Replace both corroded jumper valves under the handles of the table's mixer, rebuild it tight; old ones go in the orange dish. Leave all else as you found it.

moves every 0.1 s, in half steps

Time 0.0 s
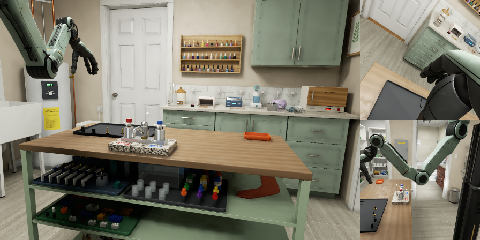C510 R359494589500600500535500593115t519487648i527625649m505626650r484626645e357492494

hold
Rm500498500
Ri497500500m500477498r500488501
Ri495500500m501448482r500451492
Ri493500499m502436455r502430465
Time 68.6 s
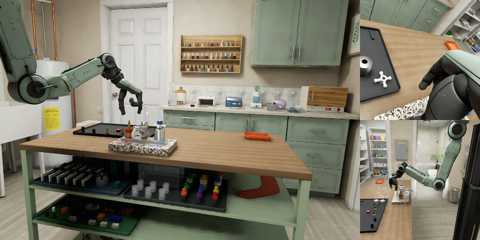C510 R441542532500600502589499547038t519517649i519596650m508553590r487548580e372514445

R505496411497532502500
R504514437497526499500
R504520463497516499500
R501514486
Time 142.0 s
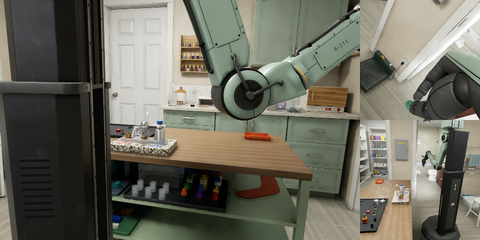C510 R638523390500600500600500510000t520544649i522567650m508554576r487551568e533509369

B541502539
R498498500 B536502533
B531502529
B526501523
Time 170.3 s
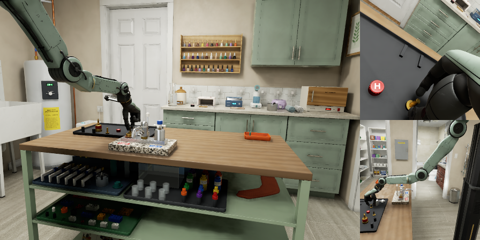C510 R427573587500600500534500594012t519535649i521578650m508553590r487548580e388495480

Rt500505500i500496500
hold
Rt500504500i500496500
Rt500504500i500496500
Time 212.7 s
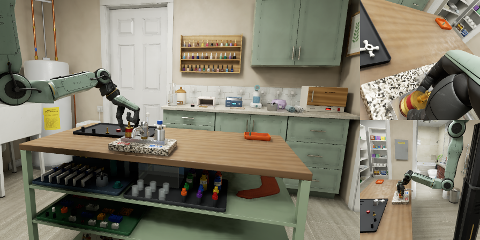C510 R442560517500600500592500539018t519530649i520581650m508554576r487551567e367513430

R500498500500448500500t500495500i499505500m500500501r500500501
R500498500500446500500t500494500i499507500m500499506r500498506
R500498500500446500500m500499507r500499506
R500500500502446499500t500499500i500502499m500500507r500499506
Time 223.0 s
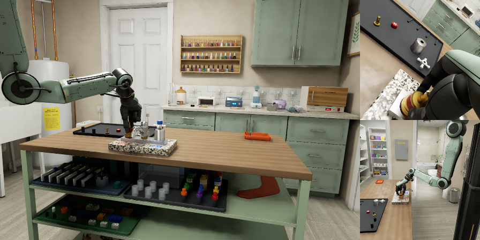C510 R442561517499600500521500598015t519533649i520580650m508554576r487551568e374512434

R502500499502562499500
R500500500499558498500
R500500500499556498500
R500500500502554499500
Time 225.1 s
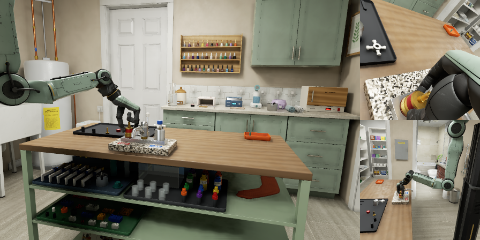C510 R442561517500600500589500546019t520530649i520582651m508554575r487551567e367513429

R500498500502444499500t499493499i499506499m500499507r500497507
R500498500502446499500t500495499i500503499r500497508
R500500500500446500500t500499500m500500507r500498507
R500500500500444500500i500499500m500500507r500500506
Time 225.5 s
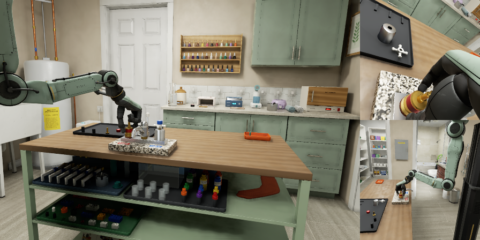C510 R442561517501600500558500581028t519524648i520587649m508553583r487548575e367513429

R501500502500444500500m500499506
R500500500500444500500m499499505
R500500500500438500500t500501500m499500504
R500502500498434501500
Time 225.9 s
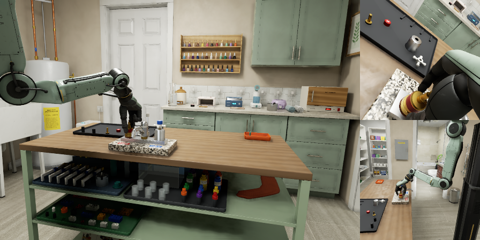C510 R442560517501600500517499598026t519524649i520587650m508552589r487548579e373512434

R500502500498430501500m500501503
R500502500500424500500
R498502501500420500500
R498502501498414501500
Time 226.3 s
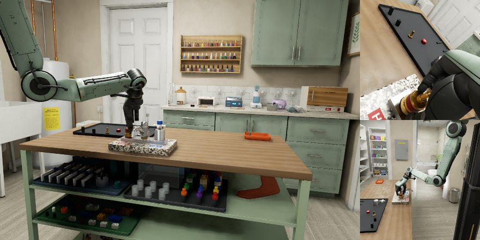C510 R442561517500600501462499592026t519525649i520587650m508552590r487548579e387510442

R498502501497410500500
R498502501499410498500
R497500500500422500500m500501501
R499500498498456501500
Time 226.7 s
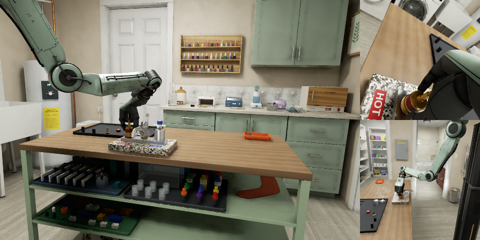C510 R442561517500600501413500550026t519525649i520587650m508552591r487548579e402502454

hold
hold
R499500498
Rt500503500i500499500m500500499
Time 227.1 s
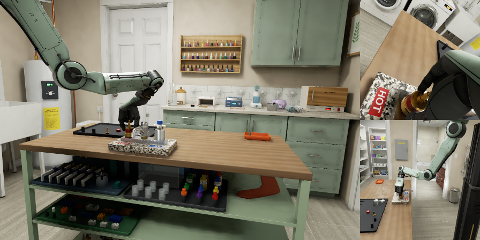C510 R442561517499600500410499544026t519525649i520587650m508553591r487548579e403501456

Rt500506500i500496500
hold
Rt500505500i500496500
Rt500504500i500496500
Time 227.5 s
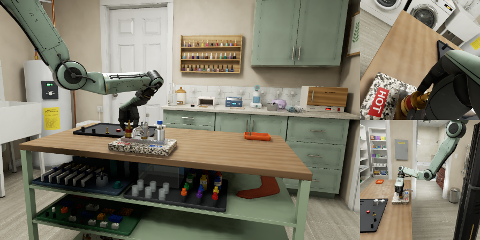C510 R442561517499600500410499544019t519530649i520584650m508552590r487548579e403501456

Rt500499500i500496500
Rt500499499i500496500
Ri500496500
Rt500503500i500499500
Rt501509499i501494499m500500498r500500498
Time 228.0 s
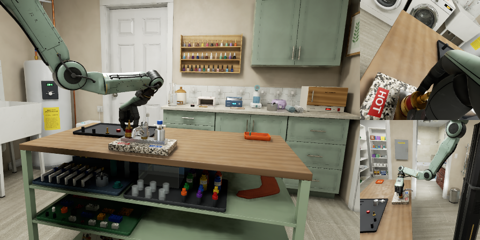C510 R441561517499600500410500544017t519531649i520581650m508552590r487548579e403501456

Rt501515497i502488497m500500496r500500496
Rt501516496i502486496
R500500497502508499500t501516496i502485496m500500496r500500497
R500500497502524499500m500500496r500500497
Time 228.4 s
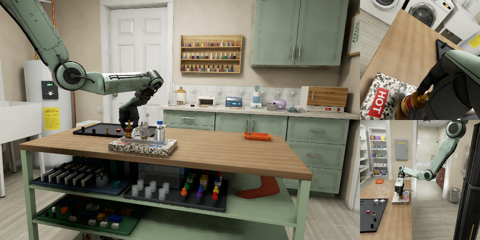C510 R442561517499600500412500548014t519533648i520579650m508553585r487549575e403502456

R500500497502544499500m500500496r500500497
R502500499502566499500t503515496m500500496r500501497
R500500500500580500500m500500496r500501497
R500498500500584500500
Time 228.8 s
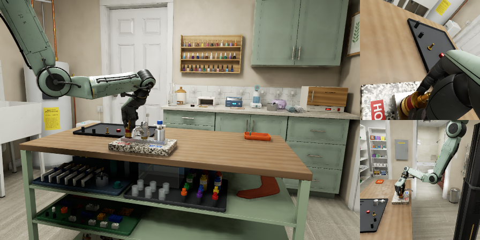C510 R441561517499600499446500584014t518533648i520580650m508553580r487550571e394507447

R502500499502584499500i502486496m500500497r500501497
R502500499500584497500m500500497
R499498498500582497500
R500498500502576499500t503515497m500501498r500502499
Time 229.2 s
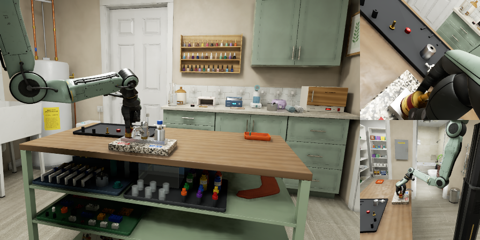C510 R441561517499600499497501600014t518533648i520580650m508553577r487550568e378512437

R500498500502568499500
R500498500500564497500
R500498500500560497500
R500498500502558499500
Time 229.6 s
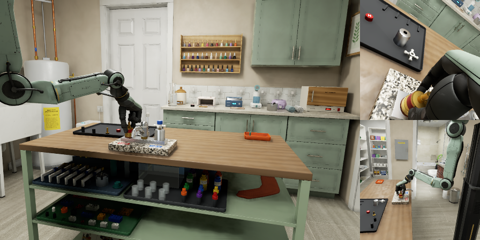C510 R441561517499600499544501590015t519534649i520580650m508554576r487552568e369513431

R500500500502556499500
R500500500500556497500
R500500500499556498500
R500500500500556500500
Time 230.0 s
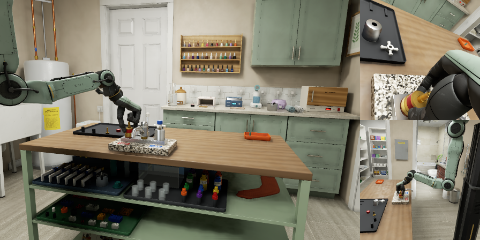C510 R441561517500600500580500560014t519534649i520580650m508554576r487552568e366513429

R500500500500556500500
R500500500500556500500
R502500499500544500500
R500500500500522500500
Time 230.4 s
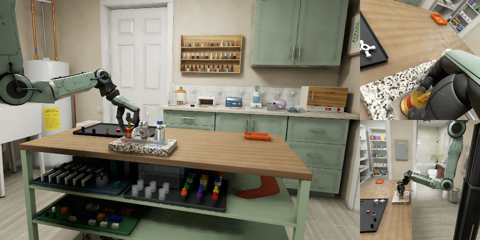C510 R442561517500600500596500528015t519533649i520580650m508554576r487552568e368513431

Rt503512497i502487497
Rt502511498i501489498
Rt502506499i500494499
R500500500500498500500t501503499i500497499
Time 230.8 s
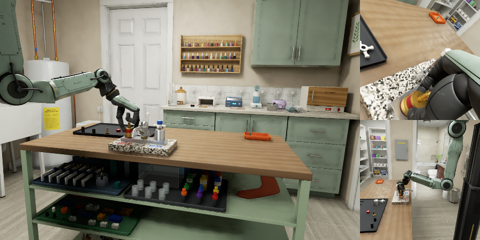C510 R442561517500600500596500528015t520533649i520581650m508554576r487552568e368513432

R500500500500496500500t500501500i501500500
R500500500500492500500t499500500
R500500500500488500500i500501500
R500500500500476500500t500499500
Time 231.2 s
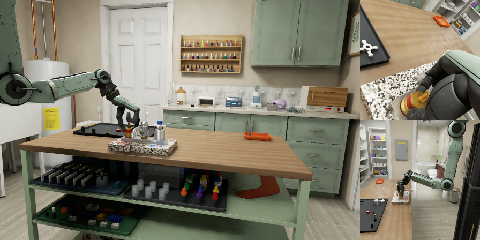C510 R441561517500600500594500535018t519532649i520582650m508554576r487552568e368513431

R502500499500458500500
R502500499502446499500t500495500i500504500m500500501r500500501
R500498500502444499500t499493499i499506499m500499506r500498505
R500498500500446500500t499493499i499506500m500498509r500499506
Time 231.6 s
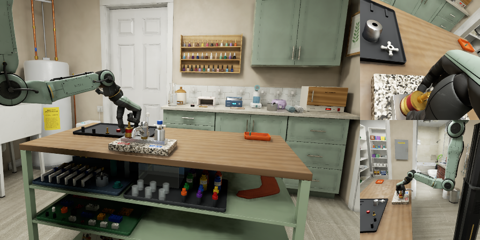C510 R442561517500600500576500565024t519527649i520586650m508554578r487552569e366513428

R500500500500446500500t500497500i499502500m500498509r500499506
R500500500500446500500i500499500m500500507r500499506
R502500499500444500500t500501500i500498500m500500503r500498505
R502500499500444500500t500501500m500500504r500498504
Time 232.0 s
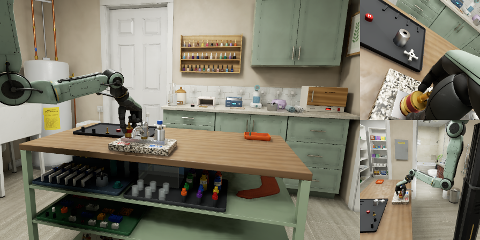C510 R442561517500600500538500592027t519524649i519588650m508552587r487549578e369513431

R500500500500440500500m500501503
R500500500500436500500m500501503
R500502500500434500500
R500502503500428500500
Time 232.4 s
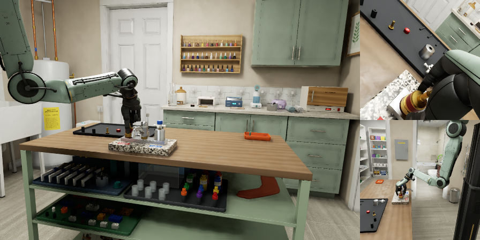C510 R442561517501600501490499600026t519525649i519588650m508552589r487548579e378512436

R498502501498420501500
R498502501497416500500
R498502501499412498500m499501502
R497502500500410500500
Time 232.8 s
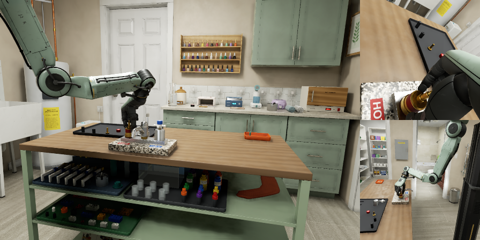C510 R442561517501600501438500579026t519525649i519588650m508552589r487548579e394507447

R497502500498412501500
R497500500497442500500
R499500498499478498500
hold
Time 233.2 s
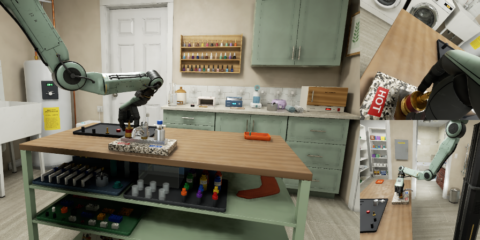C510 R442561517500600500411500545027t519525649i520588650m507553591r487548579e403502456

hold
Rt500501500m501500500
Rt500504500i500496500m501500499
Rt500505500i500495500
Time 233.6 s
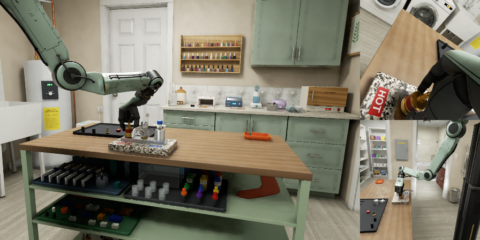C510 R442561517500600500411500545025t519526649i520587650m508553590r487548579e403501456

R499500498500500500500t500505500
Rt500504500i500495500
Rt500504500i501495500
Rt500504500i501495500
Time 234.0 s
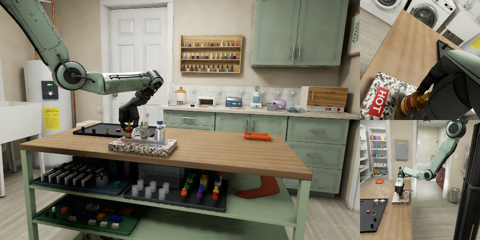C510 R442561517500600500410500545017t519531649i520581650m508553590r487548579e403501456

Rt500502499i500497499
Rt501514496i502486496m500499497r500500498
Rt503525492i504476492m500499496r500500496
R500500497500502500500t503529490i505472490
R500500497500516500500m500500496r500500496
R500500497502536499500t503529491m500500496r500500497
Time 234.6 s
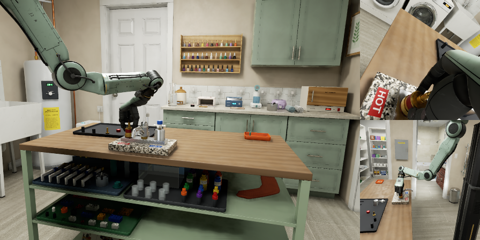C510 R442561517500600500413500549013t519533648i521579650m508553586r487548575e402502455

R500498497502548499500i504472490m500500496r500500497
R499498498500552500500t505528491m500500496r500501497
R500500500500554500500
R502500499502556499500m500500496r500501497
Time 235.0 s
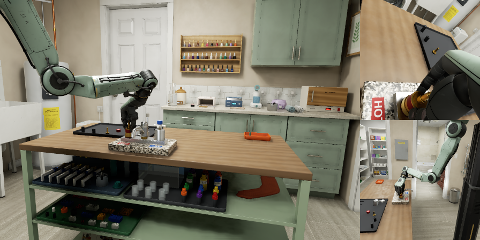C510 R441561517499600499432500574013t518533648i521579649m508553582r487549572e395506448

R500498497502562499500
R500500500502568499500m500500497r500501497
R500500500500566497500t506528491m500501497
R499498498500558497500
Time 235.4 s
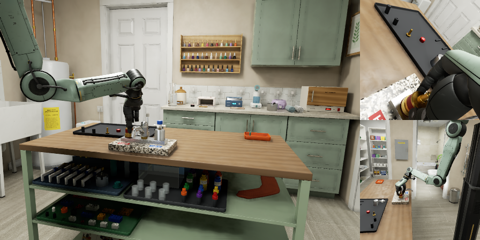C510 R441561517500600500478500598014t518534648i520579650m508553578r487550568e383511440

R502498499502554499500m500501498r499501499
R502498499500552500500
R502498499500552500500
R502498499500552497500
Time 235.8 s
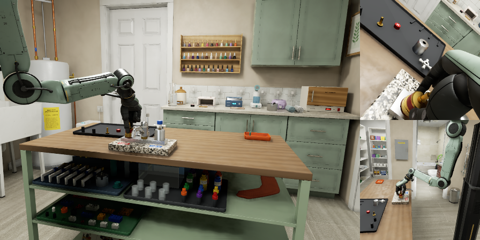C510 R441561517499600500517500599014t516534648i521579650m508554576r486551567e374512434

R502498499500554497500
R502498499500554497500t510528491
R502498499500552497500
R502498499499552498500
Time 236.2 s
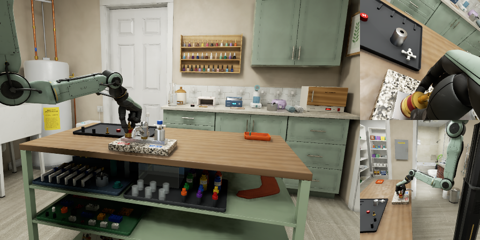C510 R441561517499600500552500585014t514534648i522579650m508554576r486551567e368513430

R500498497499542498500t514528490
R502498496500530497500
R502498496499522498500t517529490
R500498497499520498500
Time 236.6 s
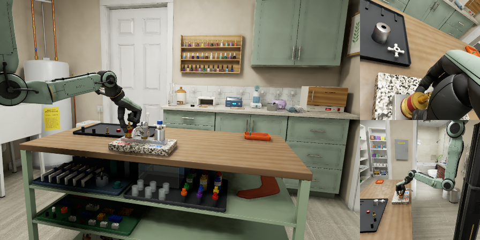C510 R441561517499600501570500572013t512534647i523578650m508555576r486551567e366513428

R500498497499522498500t519529490i502473490
R500500497500494500500
hold
Rt520530490i503474491
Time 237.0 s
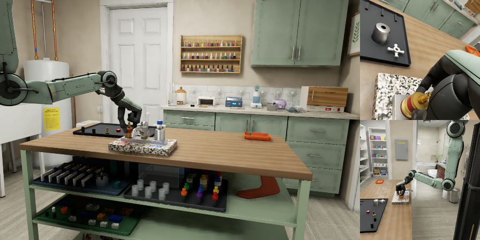C510 R441561517499600501569500573014t512534647i521579649m508554575r486551567e366513428

hold
Rt520530490
Rt512517496i501485496
Rt501502500i500498500
Rt500499500i500501500
hold
R500500500500500500500t501499500
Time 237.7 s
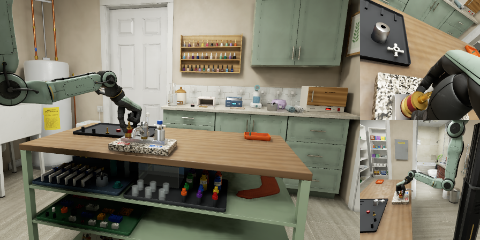C510 R441561517499600501569500572017t512532648i521581650m508554576r486551567e366513428

Ri500500499
Rt500496500i499503500
R500498500t504490500i498509500m500499506r500498505
R500492500t506488501i498514500m500499507r501499506
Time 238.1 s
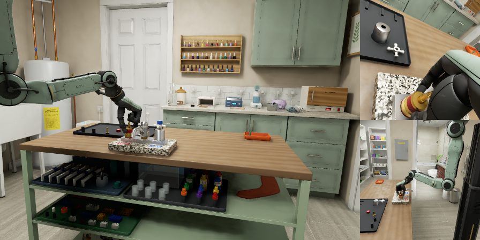C510 R441561517499600501569500572023t513527648i520585650m508554577r486551568e366513428

R500482500499502498500t505489501i499513500r500500508
R500466500t503492501i500507500m500500504r500499507
R498444501497502500500t502496500i500502500m499500507r500499506
R500428507497498500500r501499504
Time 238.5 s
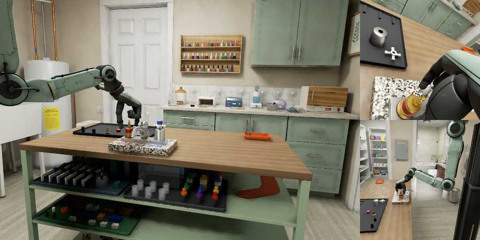C510 R441554517500600500570500571040t518516649i519597650m508553585r486549578e367513429

R499418520499492498500m500499505
R498434543498488501500
R499472576498486501500
R498508599498486501500
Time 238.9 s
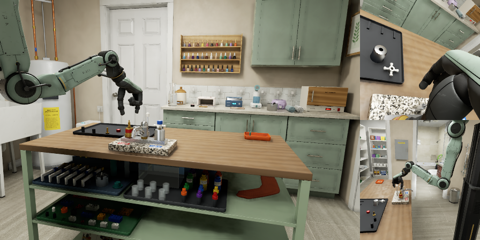C510 R441541526500600499564500577040t519516649i519597650m508552590r487549580e374512438

R497524607500486500500
R496530606503486500500
R498534602503486500500
R498538599502486499500
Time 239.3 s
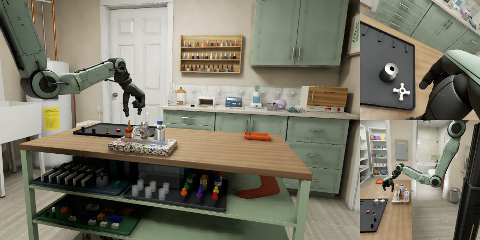C510 R441547549500600499556501583040t519516649i519597650m508552590r487549580e382509452

R497542600502486499500
R496546596503486500500
R497546590503488500500
R497544573502490499500
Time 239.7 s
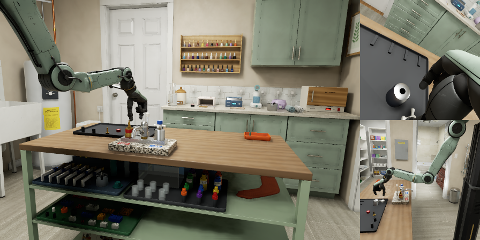C510 R440557570500600498547502588040t519516649i519597650m508552590r487549580e388502467

R500540549503492498500
R498530526
R499516508503498500500
hold
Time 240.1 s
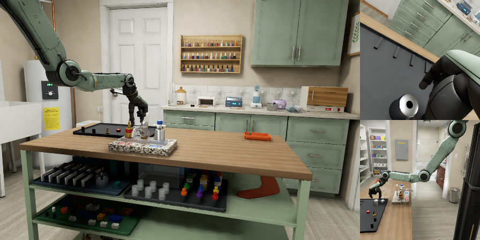C510 R439563577500600499543501590040t519516649i519597650m508552590r487549580e390499473

hold
hold
R498522501
R495542503
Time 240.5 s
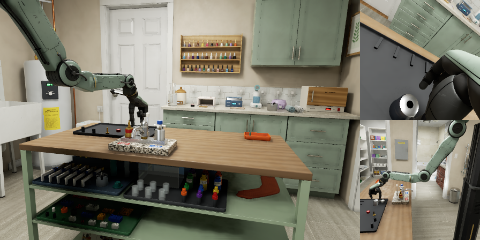C510 R439565577500600499543501590040t519516649i519597650m508552590r487549580e390499473

R495542503
R498530501502500499500
R500516497
hold
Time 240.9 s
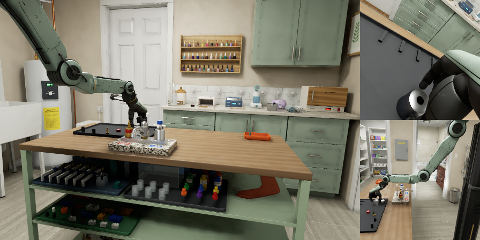C510 R439572578500600500543500590040t519516649i519597650m508552590r487549580e390498474

R500500500
hold
Rt500502500i500498500
Rt500505500i500495500
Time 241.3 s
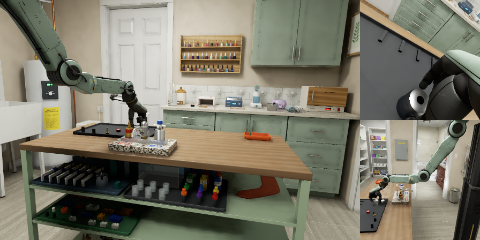C510 R439572578500600500543500590039t519516649i519597650m508552590r487549580e390498474

Ri500495500
Rt500504500i500495500
Rt500504500i500495500
Ri500495500
